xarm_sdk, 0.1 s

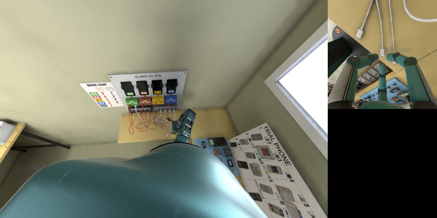R 435 44 56, -1 -5 -100, 67 -74 3, 23, tips 0 -20 153, 17 10 152, -17 10 153. Base. Head 22 57. Camera 94 26 909, 50 20 -84, 37 -93 0
arm.set_servo_cartesian([434.7, 44.1, 56.2, 178.3, 2.4, 42.3])
arm.set_gripper_position(133)
arm.move_thumb(0.0, -19.6, 152.7)
arm.move_index(17.3, 10.0, 152.5)
arm.move_middle(-17.2, 10.0, 152.6)
base.move(0.0, 0.0, 0.0)
head.move(22.0, 57.3)

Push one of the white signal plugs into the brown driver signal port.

arm.set_servo_cartesian([436.5, 49.0, 32.8, 178.3, 2.5, 42.3])
arm.move_index(16.9, 10.2, 152.4)
arm.move_middle(-17.4, 10.3, 152.7)
head.move(21.9, 57.3)
